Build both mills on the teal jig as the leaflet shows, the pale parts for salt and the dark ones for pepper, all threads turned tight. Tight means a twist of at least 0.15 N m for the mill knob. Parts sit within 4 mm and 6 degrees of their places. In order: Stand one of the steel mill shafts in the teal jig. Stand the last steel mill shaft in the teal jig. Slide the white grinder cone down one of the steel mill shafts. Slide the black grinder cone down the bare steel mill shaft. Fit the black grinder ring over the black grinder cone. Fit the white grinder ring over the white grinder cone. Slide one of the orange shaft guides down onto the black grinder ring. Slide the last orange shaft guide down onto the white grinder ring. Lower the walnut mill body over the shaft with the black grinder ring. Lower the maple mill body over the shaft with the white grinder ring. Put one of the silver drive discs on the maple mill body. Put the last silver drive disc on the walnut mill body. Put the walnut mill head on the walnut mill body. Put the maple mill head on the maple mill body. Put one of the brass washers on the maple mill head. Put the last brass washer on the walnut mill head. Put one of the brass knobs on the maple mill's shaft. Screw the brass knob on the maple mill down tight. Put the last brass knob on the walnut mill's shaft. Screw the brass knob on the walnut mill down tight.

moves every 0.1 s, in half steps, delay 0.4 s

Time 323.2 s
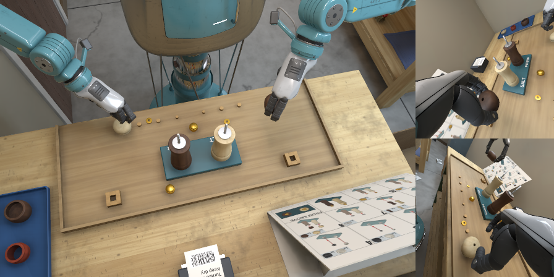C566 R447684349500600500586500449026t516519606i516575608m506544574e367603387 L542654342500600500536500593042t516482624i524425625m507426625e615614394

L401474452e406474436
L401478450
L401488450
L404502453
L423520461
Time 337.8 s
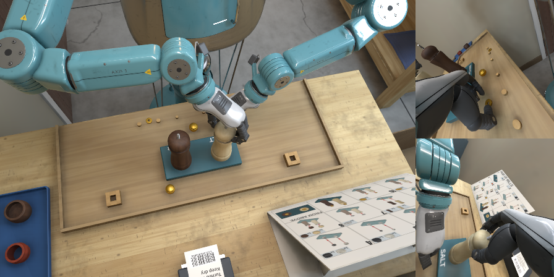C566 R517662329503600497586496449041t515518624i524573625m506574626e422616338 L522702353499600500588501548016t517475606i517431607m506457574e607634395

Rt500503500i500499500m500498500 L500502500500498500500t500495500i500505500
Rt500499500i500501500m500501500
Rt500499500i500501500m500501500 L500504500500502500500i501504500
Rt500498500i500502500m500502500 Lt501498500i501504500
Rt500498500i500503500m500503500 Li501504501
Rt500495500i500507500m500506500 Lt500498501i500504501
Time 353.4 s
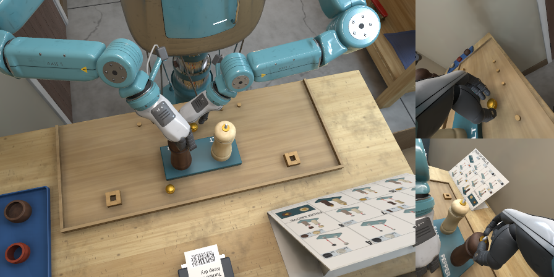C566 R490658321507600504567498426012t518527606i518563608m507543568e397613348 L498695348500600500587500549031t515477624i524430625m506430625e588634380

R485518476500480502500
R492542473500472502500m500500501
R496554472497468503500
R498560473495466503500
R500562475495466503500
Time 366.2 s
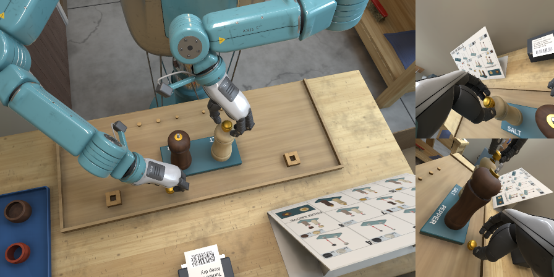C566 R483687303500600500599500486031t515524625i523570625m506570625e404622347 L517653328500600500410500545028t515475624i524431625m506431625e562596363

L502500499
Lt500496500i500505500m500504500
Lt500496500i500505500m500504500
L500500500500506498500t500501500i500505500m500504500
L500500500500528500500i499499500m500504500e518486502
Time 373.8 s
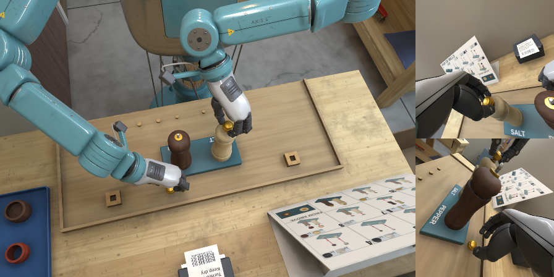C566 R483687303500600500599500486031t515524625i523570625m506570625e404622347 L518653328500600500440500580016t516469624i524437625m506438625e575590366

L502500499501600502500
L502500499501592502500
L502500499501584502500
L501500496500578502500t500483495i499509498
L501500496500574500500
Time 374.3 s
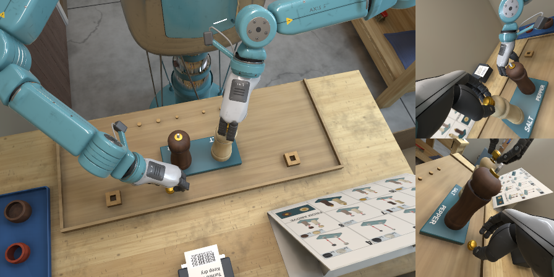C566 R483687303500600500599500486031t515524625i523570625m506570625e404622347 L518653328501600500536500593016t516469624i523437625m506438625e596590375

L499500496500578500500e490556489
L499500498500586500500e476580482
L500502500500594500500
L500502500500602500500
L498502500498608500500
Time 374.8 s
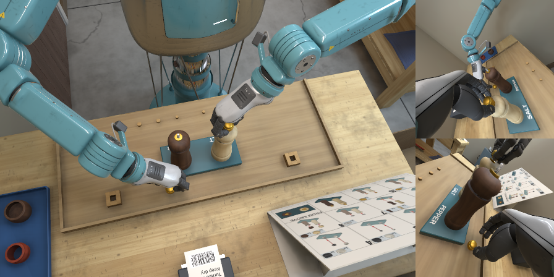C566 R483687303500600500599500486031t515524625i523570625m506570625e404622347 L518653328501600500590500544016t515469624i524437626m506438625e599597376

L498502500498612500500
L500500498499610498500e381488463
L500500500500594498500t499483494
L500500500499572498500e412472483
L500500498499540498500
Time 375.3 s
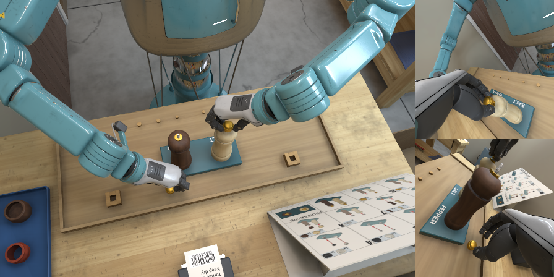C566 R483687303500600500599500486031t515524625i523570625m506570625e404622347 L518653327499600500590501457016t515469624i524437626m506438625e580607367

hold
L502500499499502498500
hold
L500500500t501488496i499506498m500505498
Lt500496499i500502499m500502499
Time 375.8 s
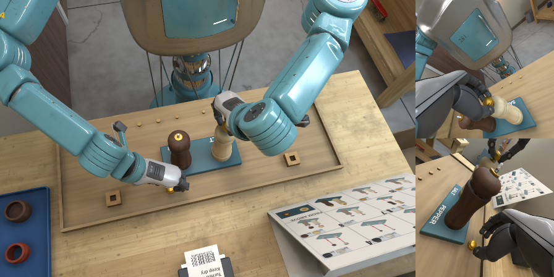C566 R483687303500600500599500486031t515524625i523570625m506570625e404622347 L518653327499600501547501412016t514469624i524437626m506438625e561603363

L500498500498496500500t500501500i500499500m500499500
L500498498500490500500t500501500i500498500m500499500
L502500499500478500500t500501500i500498500m500498500
L502502500500444500500t500502500i500498500m500498500e571502511
L502500500498410500500t500505500i500495500m500495500
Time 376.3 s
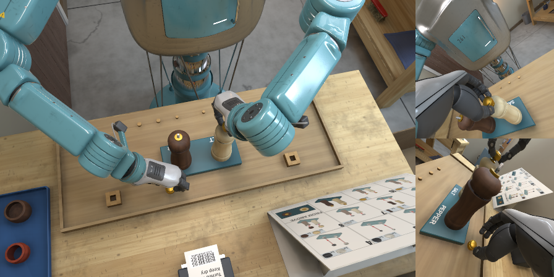C566 R483687303500600500599500486031t515524625i523570625m506570625e404622347 L518653327500600500547500412018t514470624i524437625m506437625e562603363

L502500500500392500500t501504500i500496500
L501500502500388502500e615492542
L500500502500388502500
L500498502500390502500t501500500e577452541
L500498502500404502500m501500500
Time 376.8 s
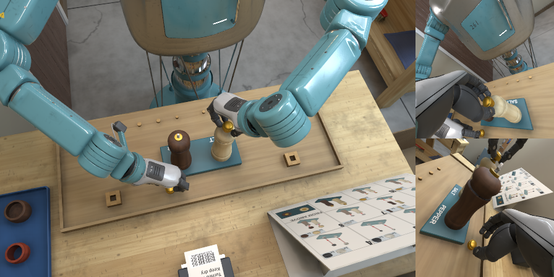C566 R483687303500600500599500486031t515524625i523570625m506570625e404622347 L518653327501600499583499444026t514474624i524432626m506432625e581604367

L500498502500418502500e522434520
L500500502500426502500
L500500502500430502500e502468507
L497500503501430502500e500514498
L498500500500426502500e496544491
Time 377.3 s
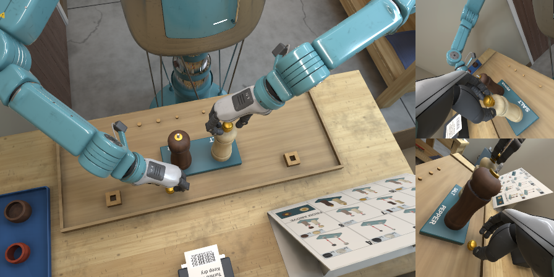C566 R483686303500600500599500486031t515524625i523570625m506570625e404622347 L518653327501600500594499535030t515475624i524431626m506431625e598592376

L500500498500412500500
L499498498500398500500
L499498498498390500500
L498500500498388500500
L498500500498388500500e404510461
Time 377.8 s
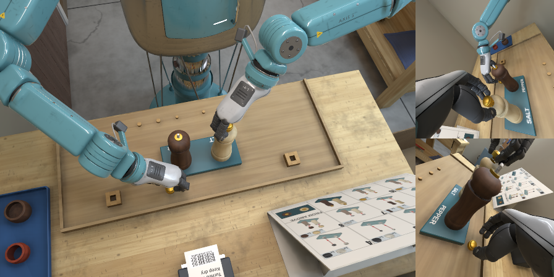C566 R483687303500600500599500486031t515524625i523570625m506570625e404622347 L518653328501600500551499586029t515475624i524431626m507431625e597593375

L498500500500388498500e401506468
L498500500500388498500e401506474
L500500500500390498500
L500502502500424498500
hold
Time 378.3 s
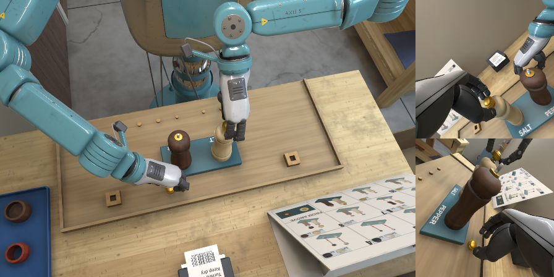C566 R483687303500600500599500486031t515524625i523570625m506570625e404622347 L518653328499600500455500590029t515475624i524431626m507431625e575595366

L501500502500494500500
L500500500
hold
Lt500498500i500502500m500502500
Lt500495500i500506500m500505500
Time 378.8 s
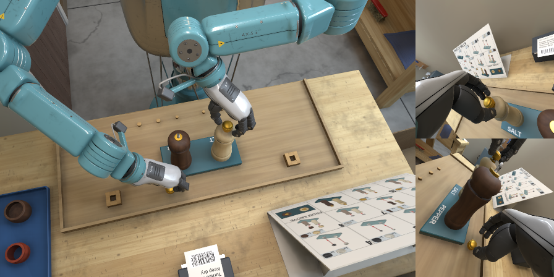C566 R483687303500600500599500486031t515524625i523570625m506570625e404622347 L518653328500600500410500545029t515475624i524431626m507431625e563598363

L500502500t500495500m500505500
Lt500495500i500506500m500505500
Lt500498500i500506500m500505500
Lt500501500i499501500m500505500
L500500500500502500500t500497499i499502499m500501499
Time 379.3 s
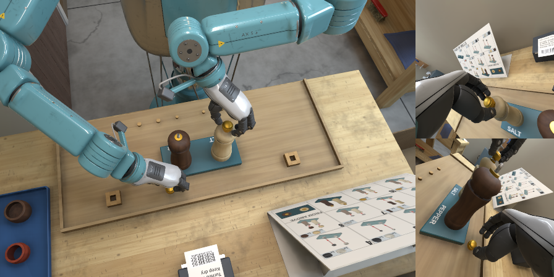C566 R483687303500600500599500486031t515524625i523570625m506570625e404623347 L518653328500600500410500544023t515473624i524434626m507434625e562598363

L500500500500522500500t501489497i499504498m499502498e514484503
L500500498500550500500t502485496i499507498m499504498e532462505
L500500500500578500500e557454512
L502500500502598500500t501488497m500505498
L502500500502608500500t500486497i499508498m500505498
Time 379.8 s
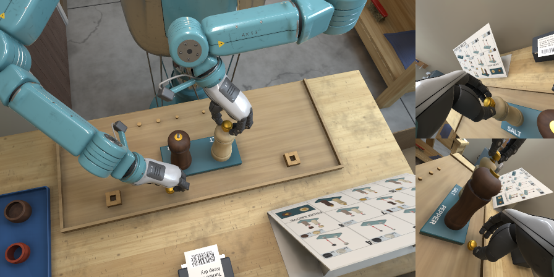C566 R483687303500600500599500486031t515524625i523570625m506570625e404622347 L518653328500600500411500546019t515472625i524438626m507438625e563597363

L502500500500612500500t500485495i499509497m500506497
L502500500500612502500t500483495i498510497m500507497
L502500500500610502500
L502500499500602502500e563502536
L500502498502594500500
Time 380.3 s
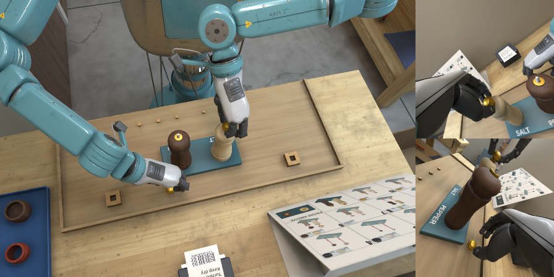C566 R483687303500600500599500486031t515524625i523570625m506570625e404622347 L518653328501600501473500596017t516470624i524438626m506438625e583590369

L500502498502586500500
L503500497501580502500
L503500497500578502500
L501500496498580500500e494554492
L499500498498586500500e477580484
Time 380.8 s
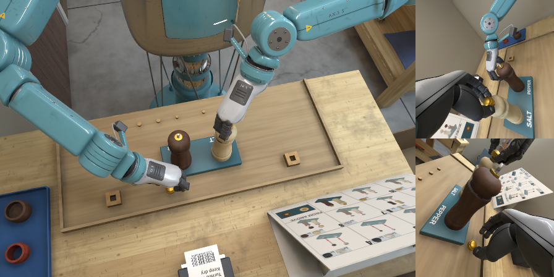C566 R483687303500600500599500486031t515524625i523570625m506570625e404622347 L518654328501600500562499579016t515470624i524438626m506439625e598591376

L500502500500592500500
L500502500500600500500
L498500500500608500500
L498502500500612500500
L499502498499612498500
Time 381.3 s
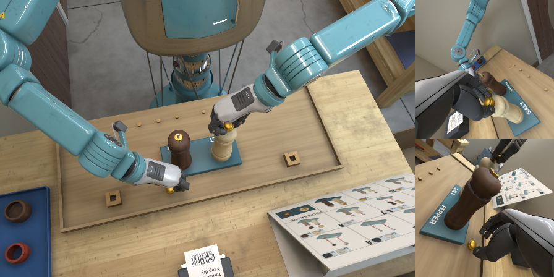C566 R483686303500600500599500486031t515524625i523570625m506570625e404622347 L518653327500600500599500516016t515470624i524438626m506439625e595605374

L498500500499596498500e388478471
L500500500499576498500e410470483
L502500499499544498500
L502500499499516498500t499483495m500506498
hold
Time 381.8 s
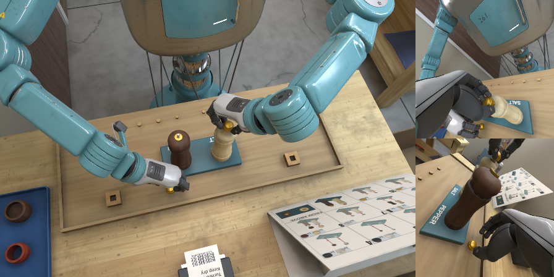C566 R483687303500600500599500486031t515524625i523570625m506570625e404622347 L518654327499600501568501427016t515470624i524438626m506439625e568606364

L500500498
L500500498498500500500
hold
L500500500
Lt501487496i499507498m500505498
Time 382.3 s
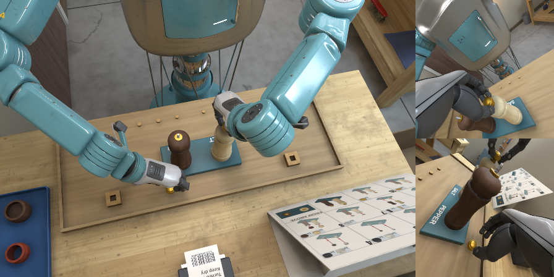C566 R483686303500600500599500486031t515524625i523570625m506570625e404622347 L518654327500600501546501411016t514470624i524438626m506438625e561603363

L500500500500498500500t500495499i500503499m500502499
L500500498500496500500t500501500i500499500m500499500
L500500498500492500500t500501500m500499500
L500500500500482500500t500501500i499498500m500498500
L502500500500448500500t500502500i500498500m500498500e568500510
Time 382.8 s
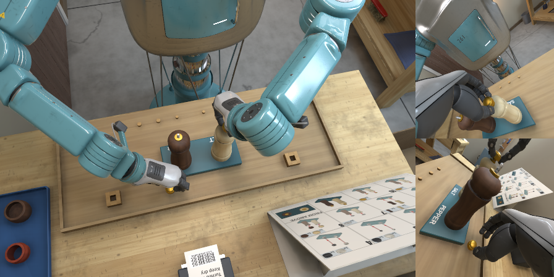C566 R483687303500600500599500486031t515524625i523570625m506570625e404622347 L518653327500600500547500412017t514470624i524438626m507438625e561603363

L502500500498412500500t500505500i500494500m500495500
L504500501500392500500t501504500m500495500
L501500502500388502500t501502500e614494540
L500500502500388502500i500499500m500499500
L500498502500390502500e579454541
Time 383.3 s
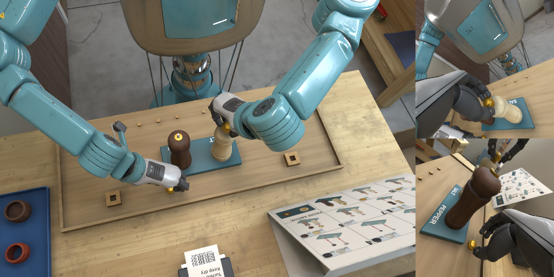C566 R483687303500600500599500486031t515524625i523570625m506570625e404622347 L518654327501600499576499435024t514474625i524434626m507434625e574604365

L500498502500402502500
L500498502500418502500e526436521
L498500501500426502500
L500500502501428502500e504470507
L497500503501428502500e504510501
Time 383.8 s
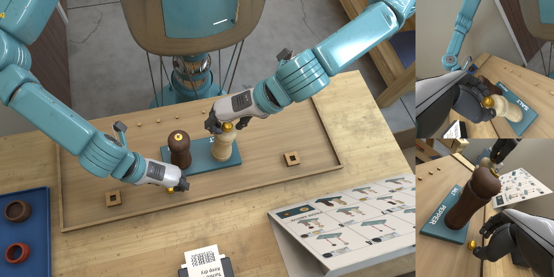C566 R483686303500600500599500486031t515524625i523570625m506570625e404622347 L518654327501600500596499527030t514476625i524431626m507431625e597596375

L498500500500424500500
L499498498498412500500t501499500
L499498498498398500500
L498498500500390502500
L499498498500386500500
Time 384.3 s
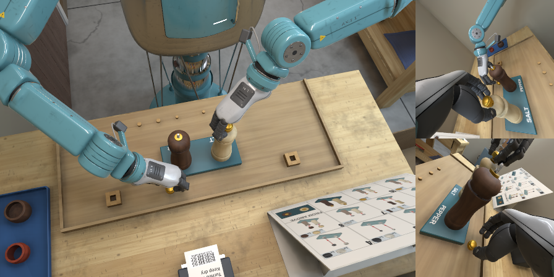C566 R483687303500600500599500486031t515524625i523570625m506570625e404622347 L518654328501600501558499581030t514476625i524431626m507431625e598590376

L499500498500386500500e404508461
L498502500500388498500
L500500500500388498500e401506476
L500500502500390498500
L500500502500424498500
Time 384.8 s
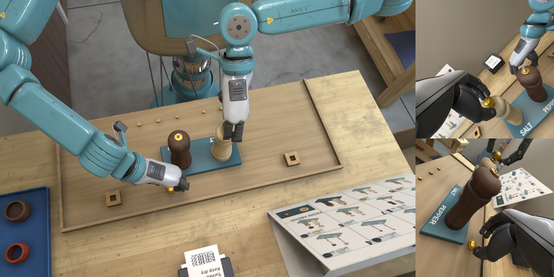C566 R483687303500600500599500486031t515524625i523570625m506570625e404622347 L518653327499600500465499594029t515475625i524431626m507431625e580592367

hold
L500500500500494500500
hold
hold
L500500500500502500500t500498500i500503500m500502500
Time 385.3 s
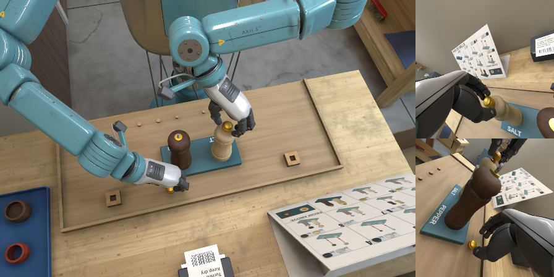C566 R483687303500600500599500486031t515524625i523570625m506570625e404622347 L518653327500600500411500545029t515475625i524431626m507431625e562595363

L500502498500504500500t500494500i500506500m500505500
L500500498500502500500i500506500
L500500500500498500500t500495500i500507500m500505500
Lt500500499i500502500m500505500
L500500500500504500500m500505500
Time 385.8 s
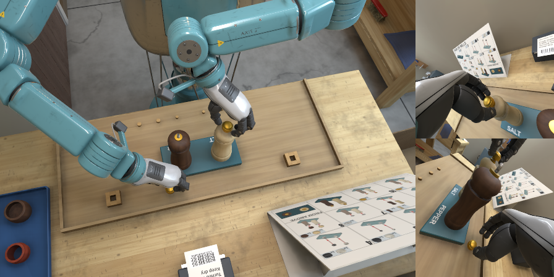C566 R483687303500600500599500486031t515524625i523570625m506570625e404622347 L518653328500600500411500545025t515473625i524433626m507433625e562595363

L500500500500528500500t500493498i499504498m500501499e516480502
L500500500500556500500t501486497i499507498m500502498
L502500500500582500500t501484496i499508498m499503498e561466512
L502500500500602500500
L502500500500610500500i498509497m500505498
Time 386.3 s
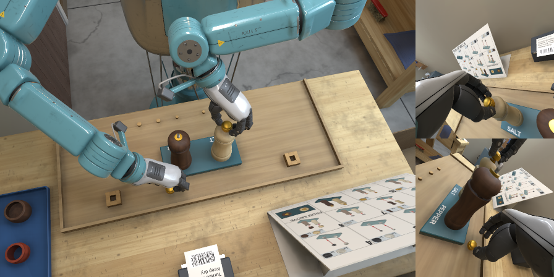C566 R483687303500600500599500486031t515524625i523570625m506570625e404622347 L517653327500600500414500552019t515472624i524437626m507438626e563594364

L502500500501610502500t501485496i498510497m500506498e596488535
L502500500501612502500t501483495m500507497
L502500500500610502500i498511497
L502500500500600500500
L502502499500588500500
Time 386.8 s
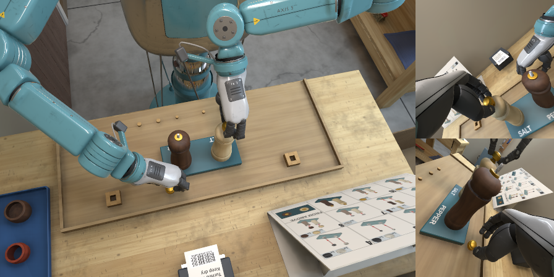C566 R483687303500600500599500486031t515524625i523570625m506570625e404622347 L518654328500600500487500599017t515469624i524438626m506438625e584588369

L500502498501582502500
L500500498501576502500
L503500497500572500500
L501500496500574500500e492530490
L500502498500580500500
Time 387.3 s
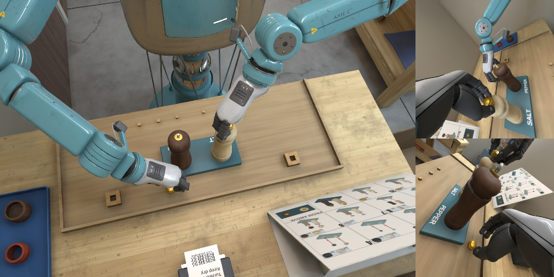C566 R483687303500600500599500486031t515524625i523570625m506570625e404622347 L518654328500600500569500572016t515469624i524438626m506438625e598589377

L498500500500584500500
L500500500500594500500
L500502500498604500500e421530459
L499502498498610500500
L499500498498612500500
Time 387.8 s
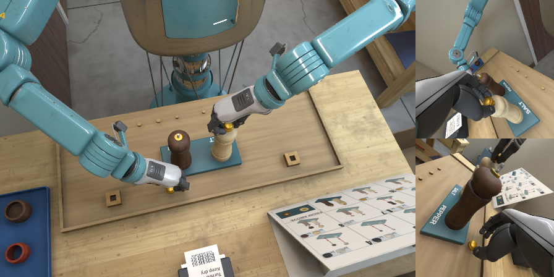C566 R483687303500600500599500486031t515524625i523570625m506570625e404622347 L518654327500600500599500511016t515469624i524438626m506438625e595598374

L500500500500600498500
L500500500499582498500e398490480
L500500500499554498500
L500500498499524498500
hold
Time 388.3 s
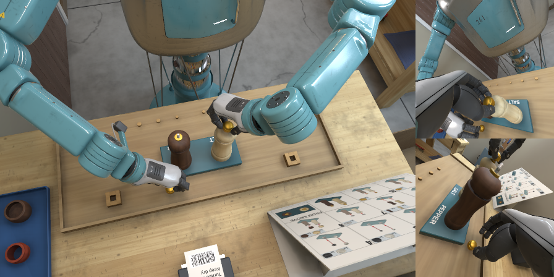C566 R483687303500600500599500486031t515524625i523570625m506570625e404622347 L518654327499600501566501425016t515469624i524438626m506438625e570604364

Lt500483495m500506498
hold
L500500500
Lt500488497i499507498m500504499
Lt500496499i500502499m500501499
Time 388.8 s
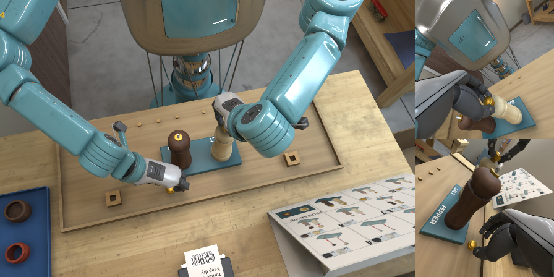C566 R483687303500600500599500486031t515524625i523570625m506570625e404622347 L518654327499600501546501411016t515469624i524438626m506438625e560602363

L500500500500496500500t501500500i500499500m500499500
L500500500500488500500t501501500i500498500m500499500
L502500500500474500500t500502500i499498500m500498500
L502500499498440500500t500502500i500498500m500498500e578500510
L502500499498408500500t500505500i500493500m500494500
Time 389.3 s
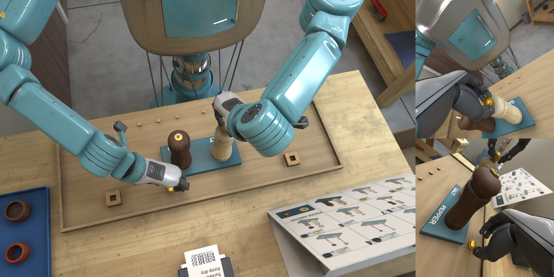C566 R483687303500600500599500486031t515524625i523570625m506570625e404622347 L518654327500600500547500412019t515471625i524437626m506437625e561602363

L504500501500392500500t500504500i500495500m500495500e621496535
L501498502500388502500t500502499i500497499
L500498502500388502500i500500499m500500501e595472543
L500500502500392502500t500499500i500501500m500501500e571444539
L500500502500408502500
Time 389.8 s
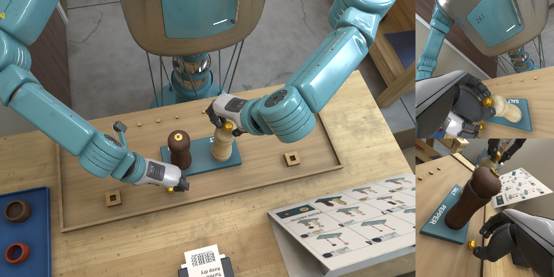C566 R483687303500600500599500486031t515524625i523570625m506570625e404622347 L518654327501600500589499455029t515475625i524430626m506431625e582602368

L500498502499424504500e514428518
L498500501500430502500
L500500502501432502500e490444506
L499500504501434502500e496488499
L500500502500436500500e501524496
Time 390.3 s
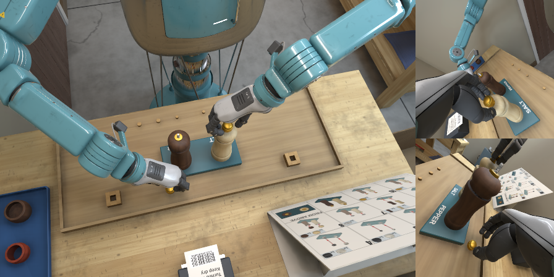C566 R483687303500600500599500486031t515524625i523570625m506570625e404622347 L518654327501600499591499541029t515475624i524431626m506432625e597588376

L499500498500426500500e491538486
L499498498500410500500
L499500498500398500500
L499498498498390500500e423500461
L499500498498388500500
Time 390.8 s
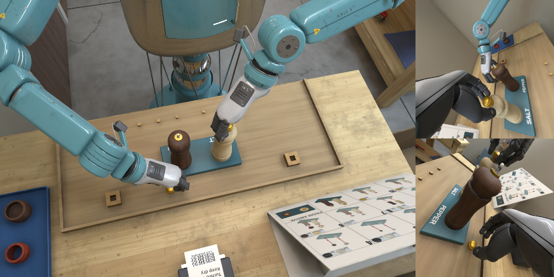C566 R483686303500600500599500486031t515524625i523570625m506570625e404622347 L518654328501600500550499587028t515475625i524431626m506432625e596586376

L499500498498388500500e401502466
L498500500500388498500
L498500501500388498500e409534478
L498502501500404498500e430548485
L500502502500446498500
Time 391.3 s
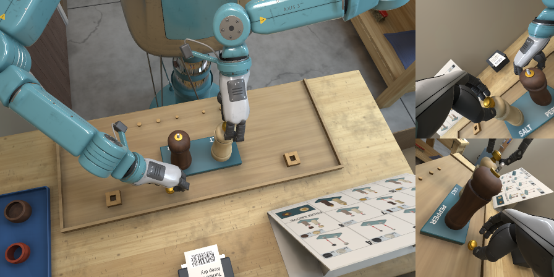C566 R483686303500600500599500486031t515524625i523570625m506570625e404622347 L518653327499600500456500590028t515475625i524431626m506432625e576588367

hold
hold
hold
L500500498500502502500t500495500i500506500m500504500
Li500507500m500505500
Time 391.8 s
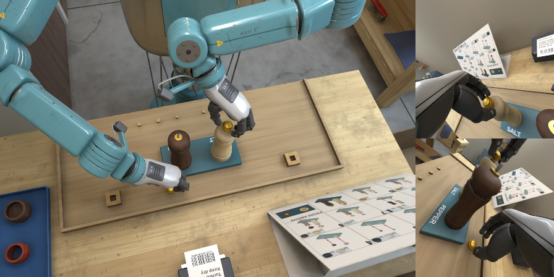C566 R483687303500600500599500486031t515524625i523570625m506570625e404622347 L517653328501600500410501544028t515475625i524431626m506432625e561595363

L502500500t500495500i500507499
Lt500495500i500507499m500505500
Lt500500499i500502500m500505500
L500500500502504500500t500496499i499502500m500501500
L500500500502526500500t501489497i499504498m500502498
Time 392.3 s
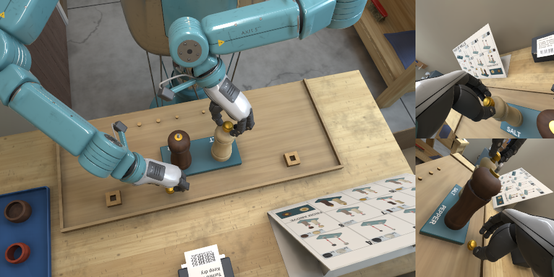C566 R483687303500600500599500486031t515524625i523570625m506570625e404622347 L518653328500600500411500545020t515471625i524437626m506436625e562595363

L500500500500556500500t502484496i499506498m500503498e535470506
L502500500500584500500t501486496m500504498
L501500502500600500500i499507498m500505498
L502500500500608500500i498508498m499506498
L502500500500612500500t500486496i498509497e596490535
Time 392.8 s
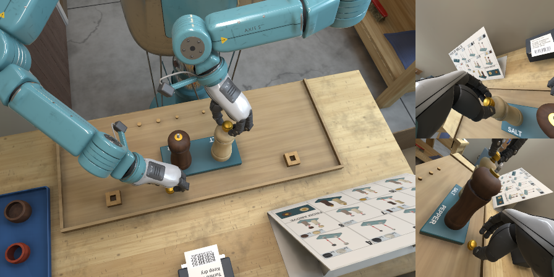C566 R483687303500600500599500486031t515524625i523570625m506570625e404622347 L518654327500600500422500562017t515470624i524438626m507437625e566592364

L502500500502612500500t501484495i498510497m499507497
L502500500501610502500t501483495m500507497
L502502500501598502500e558502532
L502502499500588502500
L500500498500582500500
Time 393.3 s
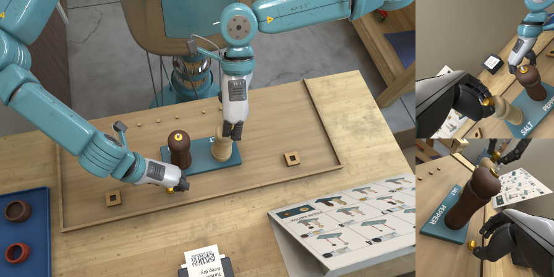C566 R483686303500600500599500486031t515524625i523570625m506570625e404622347 L518654328501600500508500600017t516469624i524438626m506438625e589588371

L501500496500578500500
L501500496502574500500
L501500496500576500500e492536490
L500502498500584500500
L500500500500590500500
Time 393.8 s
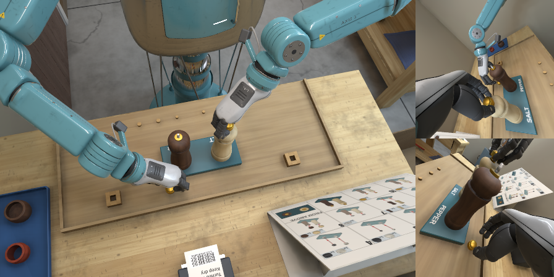C566 R483687303500600500599500486031t515524625i523570625m506570625e404622347 L518654328501600500578499562016t516469624i524438626m506438625e599589377

L500500500500598500500e442540468
L498502500500606500500t500483495
L498502500500610500500
L498502500498612500500e384502462
L500500500498598500500
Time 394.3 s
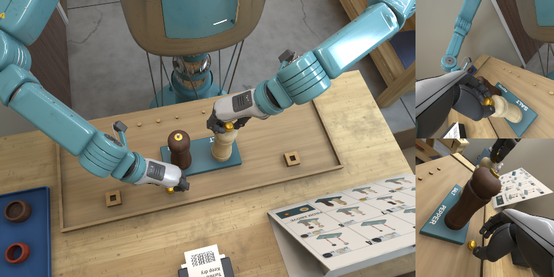C566 R483686303500600500599500486031t515524625i523570625m506570625e404622347 L518654327500600500599500489016t516469624i524438626m506438625e591601372

L500500500499578498500
L500500498499546498500
L500500498499518498500
hold
L502500499499500498500
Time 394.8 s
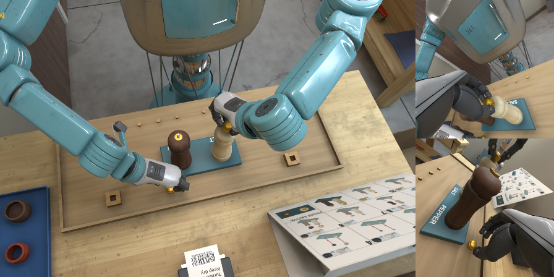C566 R483687303500600500599500486031t515524625i523570625m506570625e404622347 L518654328499600501553501415016t515469624i524438626m506438625e564603363

hold
hold
Lt499490497i499506498m500504499
L500498500500496500500t500498500i500501500m500501500
L500498500500490500500t500501500i500499500m500499500
